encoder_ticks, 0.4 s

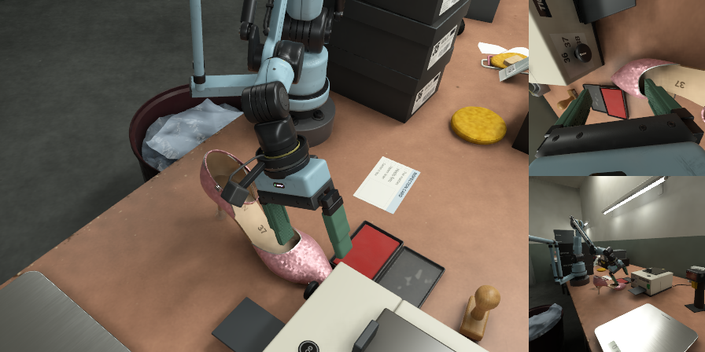R joints 19 10 139 23 79 -157, 360 -36 76, 31 31 -90, -63 -64 -43, 94. Camera 825 -180 654, -72 11 -69, 12 99 4
2266,2167,3624,2315,2947,265,94

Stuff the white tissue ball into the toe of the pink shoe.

2283,2003,3372,2315,2954,250,94
